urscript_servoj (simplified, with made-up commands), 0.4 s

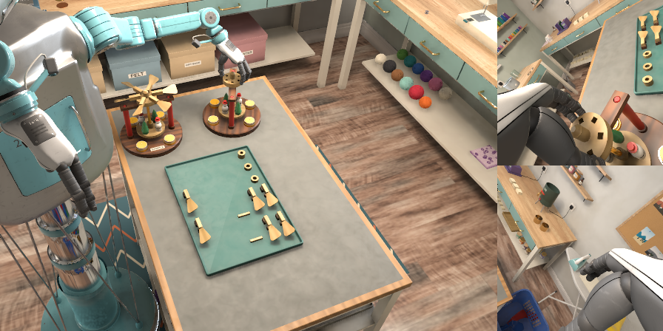R joints 112 29 -68 102 78 -109 73, 440 -115 615, 0 0 -100, 100 -8 0, 96, tips 15 -12 123, 21 106 124, 4 106 125. L joints -45 37 73 70 85 -67 -56, 63 722 193, 1 -2 -100, -96 -30 0, 64, tips 15 -7 125, 24 -85 126, 6 -86 125. Torso joints 558. Base. Camera 966 -324 1208, -42 54 -73, 76 65 4
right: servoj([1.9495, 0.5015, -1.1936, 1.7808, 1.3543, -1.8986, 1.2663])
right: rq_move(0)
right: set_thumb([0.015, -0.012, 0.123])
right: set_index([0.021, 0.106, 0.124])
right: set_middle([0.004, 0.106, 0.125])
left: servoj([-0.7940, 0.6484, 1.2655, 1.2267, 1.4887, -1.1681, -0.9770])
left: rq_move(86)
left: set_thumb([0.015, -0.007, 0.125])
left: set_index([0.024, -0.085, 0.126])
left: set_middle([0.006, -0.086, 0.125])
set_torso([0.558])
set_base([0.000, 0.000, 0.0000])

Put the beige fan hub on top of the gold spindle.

left: servoj([-0.7849, 0.6469, 1.2577, 1.2157, 1.4872, -1.1617, -0.9873])
left: rq_move(80)
left: set_thumb([0.015, -0.005, 0.125])
left: set_index([0.024, -0.087, 0.126])
left: set_middle([0.006, -0.088, 0.125])
set_base([0.000, 0.000, 0.0002])
